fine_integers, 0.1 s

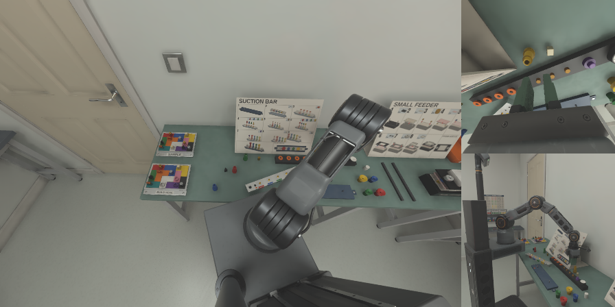R 318 -473 89, 0 0 -100, -56 -83 0, 21. Base. Camera 7 145 785, 52 -16 -84, -30 -95 0
31815,-47318,8948,-30035,9170,-13,2071,0,0,0

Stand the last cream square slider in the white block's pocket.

32605,-50813,7138,-29734,10371,-12,2071,-12,0,3
